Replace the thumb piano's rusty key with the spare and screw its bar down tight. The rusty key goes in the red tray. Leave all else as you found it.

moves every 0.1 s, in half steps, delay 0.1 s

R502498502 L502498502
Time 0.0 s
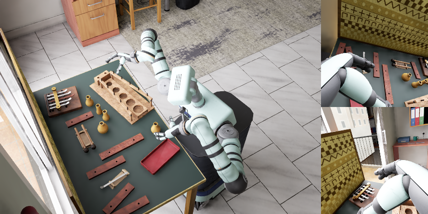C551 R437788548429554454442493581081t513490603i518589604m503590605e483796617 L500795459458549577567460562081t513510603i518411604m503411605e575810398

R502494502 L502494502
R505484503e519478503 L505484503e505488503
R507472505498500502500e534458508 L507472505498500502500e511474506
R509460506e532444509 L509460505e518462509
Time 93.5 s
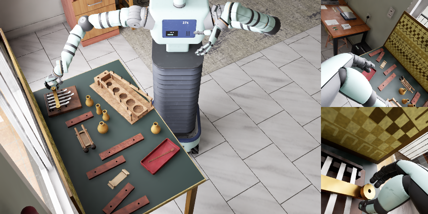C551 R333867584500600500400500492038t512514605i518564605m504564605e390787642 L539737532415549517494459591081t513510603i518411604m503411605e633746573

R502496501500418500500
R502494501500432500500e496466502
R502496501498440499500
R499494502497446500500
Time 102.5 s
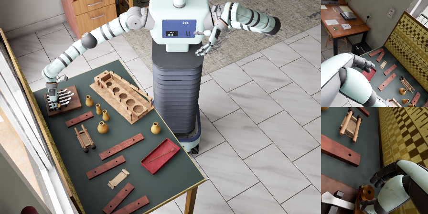C551 R347866548500600500503500400037t512515604i518564605m503565605e396804619 L538738532415549517494459591081t513510603i518411604m503411605e633746573

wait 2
Rt500502500i500498500m500498500
Rt500504500i500495500m500496500
Rt500504500
Rt500504500i500496500m500496500
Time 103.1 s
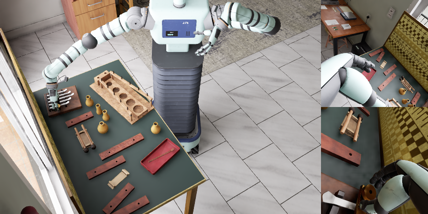C551 R347866548499600500503500400034t512516604i518562605m503563605e396804619 L538738532415549517494459591081t513510603i518411604m503411605e633746573

Rt500503500i500496500m500496500
Rt500503500i500496500m500496500
Rt500503500i500496500m500496500
Rt500501500i500495500m500496500
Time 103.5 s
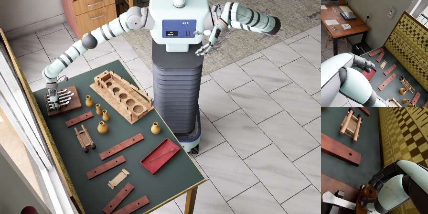C551 R347866548499600500503500400025t512520604i518557605m503557605e396804619 L538737532415549517494459591081t513510603i518411604m503411605e633746573

Rt500499500i500501500m500496500
Ri500501500m500496500
Rt501505499i500496499m501500500
Rt501514497i500489497m500497498
Rt501514497
Rt501515496i499489497m500495498
Rt502516496i499488497
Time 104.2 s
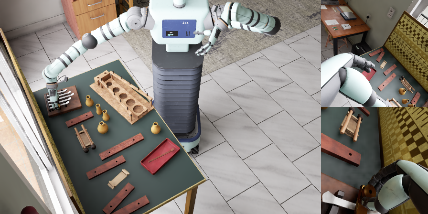C551 R347866548499600500503500400020t512522604i518555606m503554604e396804619 L538737532415549517494459591081t513510603i518411604m503411605e633746573

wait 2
R499496504500542500500i499488496
R499496504502584501500
R502496504500592500500t502517495i499487496m500495499
R505498504498586499500t503520493i499484494m500494498e489470517
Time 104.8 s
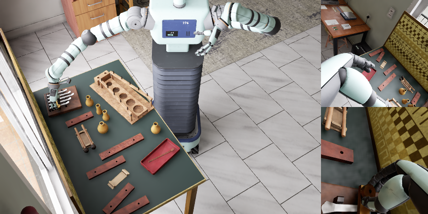C551 R347866548499600502465501407020t512522604i518555606m503554605e393798627 L539738532415549517494459591081t513510603i518411604m503411605e633746573

R505498504498588499500t504522492i499483493m500493497
R502498504499594502500m501492497e509524489
R500496503499598502500
R502496504500600503500i499483494
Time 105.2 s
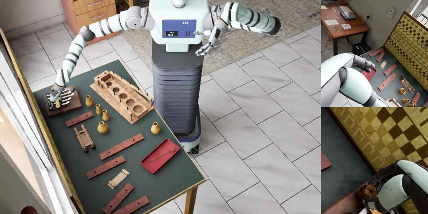C551 R347866548501600501419501442019t511523604i518555605m503554605e393799627 L538738532415549517494459591081t513510603i518411604m503411605e633746573

R502496504500600503500
R502496504502598501500
R502496504502598501500
R502496504502598501500
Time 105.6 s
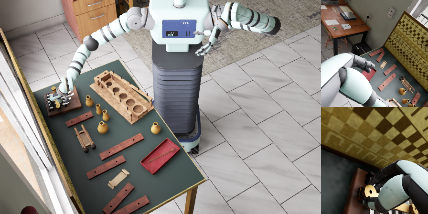C551 R347866548500600500402500521019t511522604i518554605m504554605e400809609 L538738532415549517494459591081t513510603i518411604m503411605e633746573

R505496504500570500500t506523492
hold
R506496505500506500500
hold
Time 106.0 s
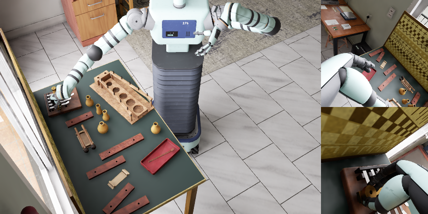C551 R347866548500600500419500558019t510522604i518553605m504554605e404809599 L538738531415549517494459591081t513510603i518411604m503411605e633746573

Rt506521494i499486495m500494498
Rt502510498i499493498m500497499
Rt499500500i499500500m500501500
Rt499499500i500501500m500501500
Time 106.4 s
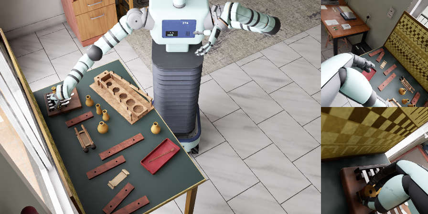C551 R347866548499600500419500558020t511522604i518554605m504554605e405809598 L538737532415549517494459591081t513510603i518411604m503411605e633746573

Rt500498500i500501500m500501500
Rt500498500i500501500m500502500
Rt500496500i500503500m500504500
Rt501494500i499509499m500508500
Rt502495500i499509499
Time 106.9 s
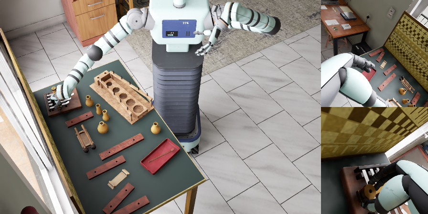C551 R347866548500600500419500558028t510518604i518558606m504558605e405809598 L539737532415549517494459591081t513510603i518411604m503411605e633746573

Rt502497500i499506499
Ri500501500
hold
hold
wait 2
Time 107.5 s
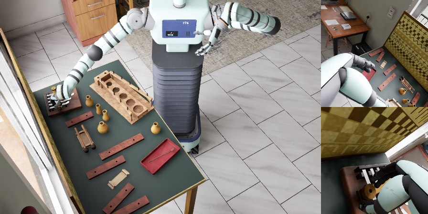C551 R347867548500600500419500558038t512514604i518564605m504564605e405809598 L538737532415549517494459591081t513510603i518411604m503411605e633746573

R502494501500470500500
R500496503500430500500
R502496504500408500500e459484597
R502496504500402500500
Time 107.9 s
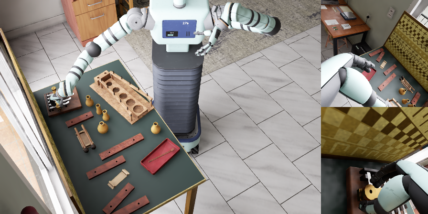C551 R347866548500600500402499519038t512514604i518564605m504564605e399808612 L538738532415549517494459591081t513510603i518411604m503411605e633746573

R503496502500400500500
R502496501500398500500
R503496500500398497500
R503496500500400497500
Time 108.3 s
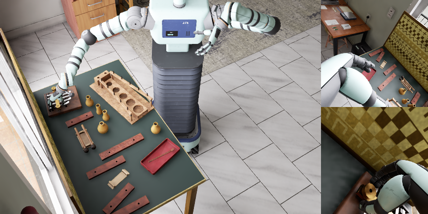C551 R347867548500600501415501447038t512514604i518564605m504564605e393800627 L539737532415549517494459591081t513510603i518411604m503411605e633746573

R500494503498404499500
R498492503497410500500
R497492500497430500500
R500494500497464500500
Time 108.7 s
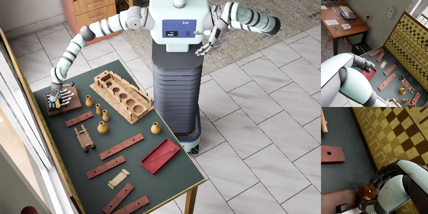C551 R347866548500600501464501407038t512514604i518564605m504564605e393800627 L538737532415549517494459591081t513510603i518411604m503411605e633746573

hold
R503496502
hold
hold
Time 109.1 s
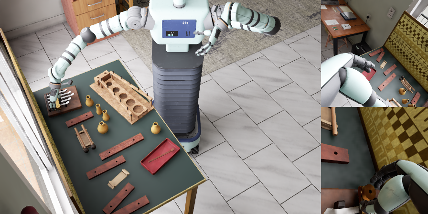C551 R347866548500600500468500405038t512514604i518564605m504564605e393800627 L539738532415549517494459591081t513510603i518411604m503411605e633746573

Rt500502500i500498500m500498500
Rt500505500i500496500m500495500
Ri500496500m500495500
Rt500504500i500496500m500495500
Rt500504500i500496500m500495500
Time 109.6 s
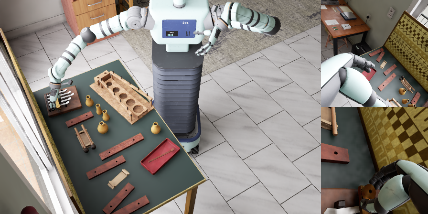C551 R347866548500600500468500405030t513518604i518561605m504560605e393800627 L538738532415549517494459591081t513510603i518411604m503411605e633746573

Ri500496500m500495500
Rt500503500i500496500m500495500
Rt500504500i500496500m500495500
Rt500503499i500498499m500499499
Rt501512497i500493498m500496498
Rt502520493i499488496m500493496
Rt502523492i499486495m500492496
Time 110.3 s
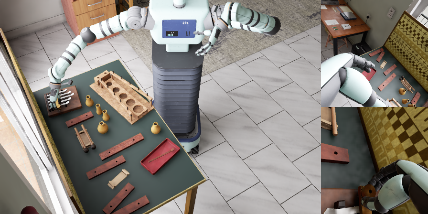C551 R347866548500600500468500405020t512523604i518556605m503554605e393800627 L538738532415549517494459591081t513510603i518411604m503411605e633746573

Ri499485495m500491497
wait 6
R503494502
hold
hold
R503494502500534500500
R505496504500566500500e491476511
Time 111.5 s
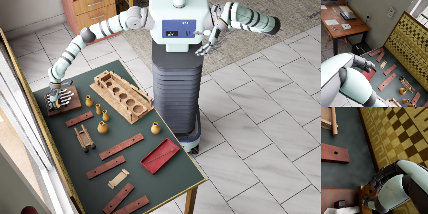C551 R347866548500600501459501409019t511523604i518555605m503553605e392798628 L538737532415549517494459591081t513510603i518411604m503411605e633746573

R504496501499556502500
Rt507521493m501491496
R503496502498506499500
R502496504
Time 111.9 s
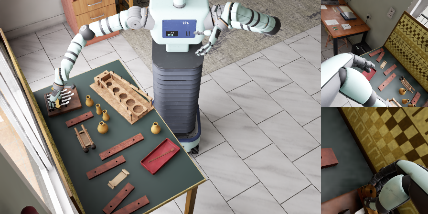C551 R347866548500600500438500422019t508523603i518555605m503554605e392797629 L538738532415549517494459591081t513510603i518411604m503411605e633746573

Rt509522492
hold
R503496502502522501500e504510498
R503496502500550500500
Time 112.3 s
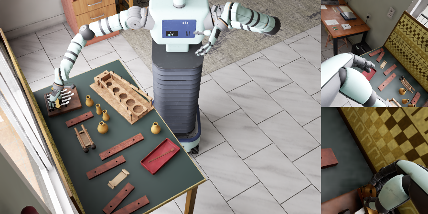C551 R347866548500600500436500423019t509523604i518555605m503554605e392797629 L538738532415549517494459591081t513510603i518411604m503411605e633746573

R503494502500544500500t509522492
R503494502500520500500
R503496502500506500500
hold
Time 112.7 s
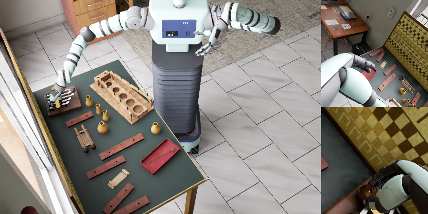C551 R347866548500600500420500440019t510523604i518555605m503554605e393799628 L538738532415549517494459591081t513510603i518411604m503411605e633746573

hold
R503496502500522500500
R503496502500550500500t509522492
R503494502499546502500
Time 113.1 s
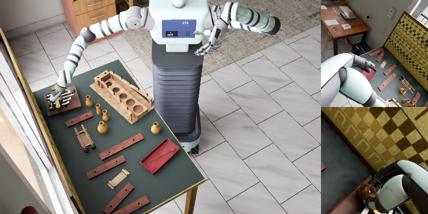C551 R347866548500600500411500455019t510523604i518555605m503554605e394801626 L538737532415549516494459591081t513510603i518411604m503411605e633746573

hold
hold
hold
R503496502501530498500
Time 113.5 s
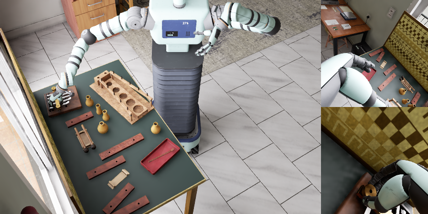C551 R347866548500600499407499463019t512523604i518555605m503554605e394802625 L538738532415549517494459591081t513510603i518411604m503411605e633746573

R503496502501556498500
R503494502502542501500
hold
hold
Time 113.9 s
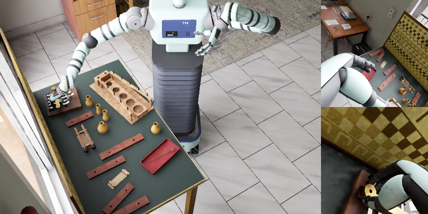C551 R347866548500600500401500488019t512523604i518555605m503554605e396805620 L538738531415549517494459591081t513510603i518411604m503411605e633746573

hold
R502496504500530500500
R503496502500554500500
R503494502500540500500
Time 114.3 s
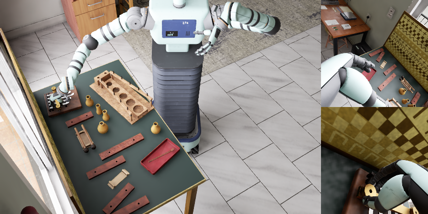C551 R347866548500600500400500502019t512523604i518555605m503554605e397806618 L538737532415549516494460591081t513510603i518411604m503411605e633746573

R503496502500516500500
hold
Rt509522492
R502494504500506500500
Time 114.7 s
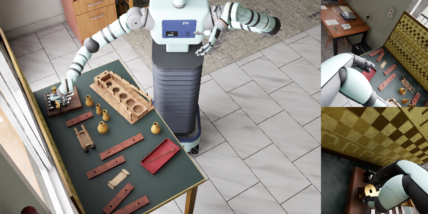C551 R347866548500600500401500514019t512523604i518555605m503554605e398808614 L538738532415549517494459591081t513510603i518411604m503411605e633746573

R503496502500530500500
R503496502500552500500
R503494502502540501500
hold
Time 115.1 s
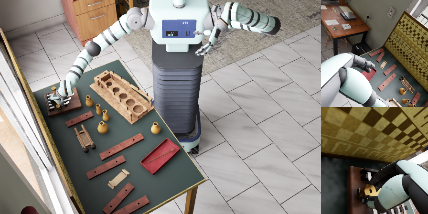C551 R347866548500600500407500537019t513523604i518555605m503554605e401810608 L538738532415549516494459591081t513510603i518411604m503411605e633746573

hold
hold
R502496504500532500500
R502496504500556500500
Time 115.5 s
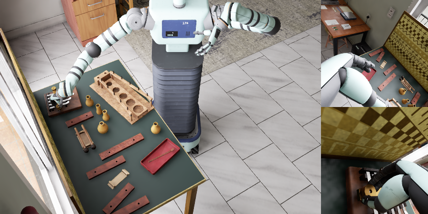C551 R347866548500600500412500547019t513523604i519555605m504554605e403810603 L538737532415549516494460591081t513510603i518411604m503411605e633746573

R503494502500540500500
hold
hold
hold
